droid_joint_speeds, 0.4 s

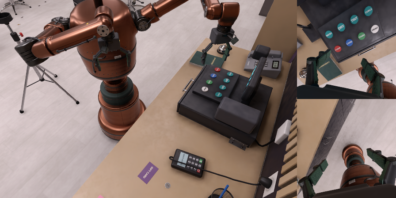R joints 103 35 -57 95 -76 107 -95, 430 36 218, 0 0 -100, 0 -100 0, 138. L joints -2 120 13 99 121 -90 15, 462 578 198, -1 0 -100, 2 -100 0, 114. Torso joints 340. Camera 1209 75 850, -64 11 -76, 20 98 -2

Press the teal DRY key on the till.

[0.00, 0.00, 0.00, 0.00, 0.00, 0.00, 0.00, 0.00, -0.73, 0.37, 0.28, -0.51, 0.29, 0.26, -0.19, 0.60, 0.000]
